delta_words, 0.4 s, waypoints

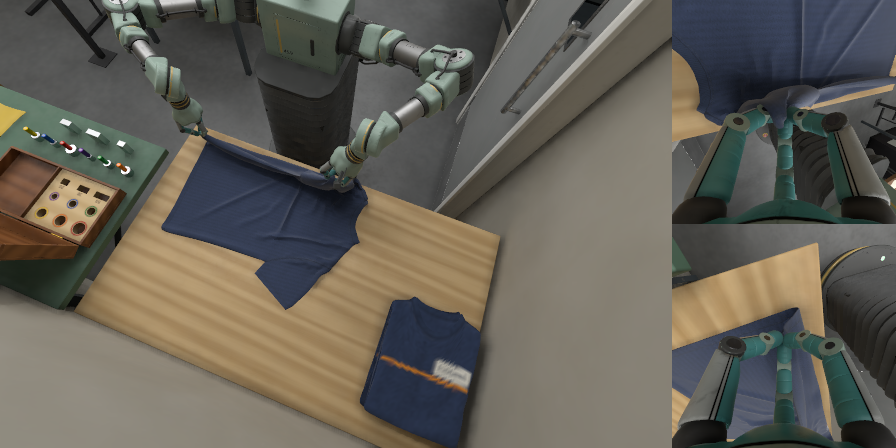R -446 939 663, 0 100 0, 91 0 41, 0, tips 0 -10 145, 6 4 143, -5 3 143. L 21 843 447, -39 92 4, -92 -38 -13, 1, tips 0 10 145, 8 -4 145, -7 -2 144. Base. Camera 1822, 4 94 33, 100 -4 0

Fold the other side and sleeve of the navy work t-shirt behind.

R left 6 down 10 near 15 tipaway 0t500506496i493495496m507496495 L left 15 down 27 near 39 tipnear 2 ccw 9 close 1t500493497i489506494m510504494 B500500500
